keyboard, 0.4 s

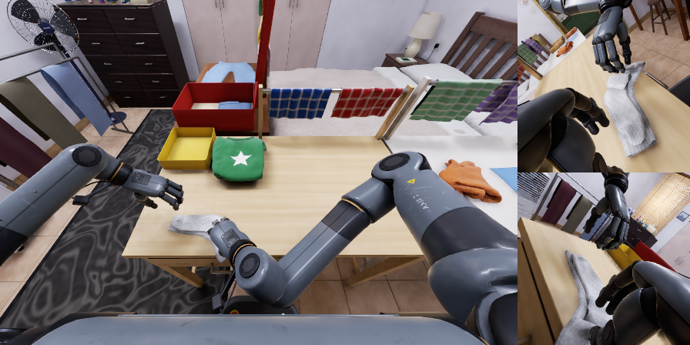R -108 525 178, -18 96 23, -60 -29 75, 26, tips 17 27 123, 26 69 125, 6 69 125, -14 67 121. L -296 495 282, 6 100 0, -100 6 -1, 56, tips 17 -10 124, 27 -82 124, 6 -83 125, -16 -83 121. Base. Head 0 50. Camera 1350, 0 77 64, 100 0 0

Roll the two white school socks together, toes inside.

R> d9 r1 s13 k2 l1
